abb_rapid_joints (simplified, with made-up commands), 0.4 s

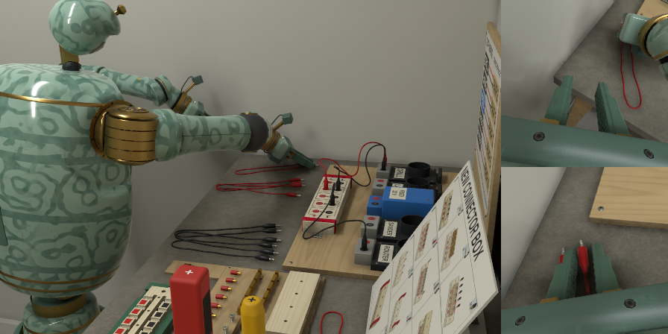R joints 91 6 -98 59 60 -100 -48, 727 -143 15, 65 -50 -57, -60 -80 1, 20. L joints 100 47 -96 112 60 -45 -120, 606 95 101, 64 -50 -58, -61 -79 1, 28. Torso joints 240. Base. Camera -532 -1261 625, 64 69 -34, 73 -69 -3
T_ROB_R: MoveAbsJ [91.3,6.3,-98.3,58.7,60.3,-100.0,-47.8], v10, fine, tool0;
T_ROB_R: g_MoveTo 19.6;
T_ROB_L: MoveAbsJ [100.3,46.7,-96.1,112.4,60.4,-45.2,-119.8], v10, fine, tool0;
T_ROB_L: g_MoveTo 27.7;
Set_torso [239.8];
Set_base [0.0,0.0,0.0];

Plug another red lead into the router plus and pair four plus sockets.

T_ROB_R: MoveAbsJ [91.5,6.0,-98.0,58.2,60.6,-99.7,-48.4], v10, fine, tool0;
T_ROB_R: g_MoveTo 0.2;
T_ROB_L: MoveAbsJ [100.4,46.6,-96.1,112.4,60.5,-45.3,-119.9], v10, fine, tool0;
